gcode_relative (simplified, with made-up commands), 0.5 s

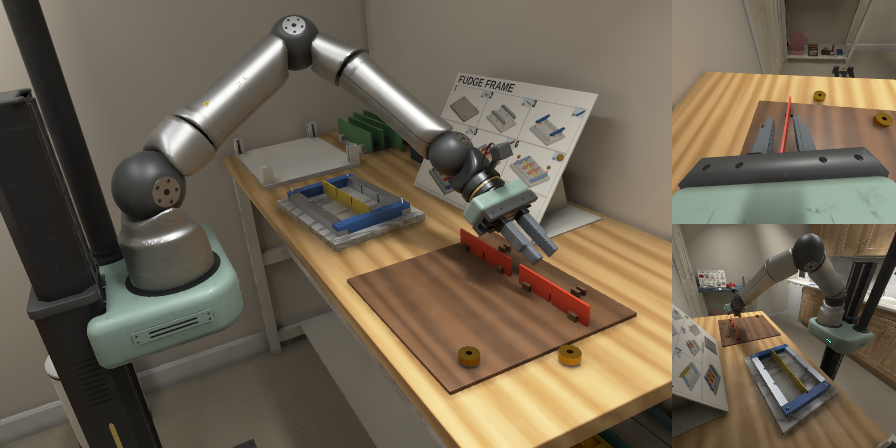R 567 -322 93, 15 -82 -55, -98 -19 0, 26. Camera 32 -884 513, 31 85 -42, 91 -39 -12

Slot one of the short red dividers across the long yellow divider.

G91 G1 X2.7 Y-37.8 Z-23.1 A-0.2 B0.0 C-9.9 S26.4
